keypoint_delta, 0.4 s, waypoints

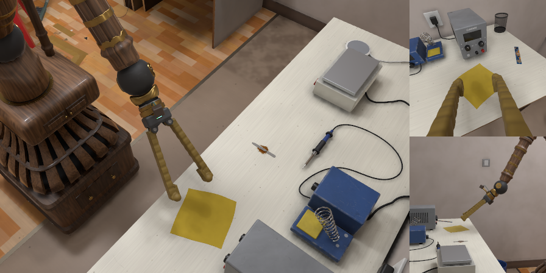R -33 884 479, 44 65 -62, -81 -1 -58, 80. Camera 1778, 0 81 59, 100 -1 0

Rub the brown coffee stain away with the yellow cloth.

R514526485503491491500494495
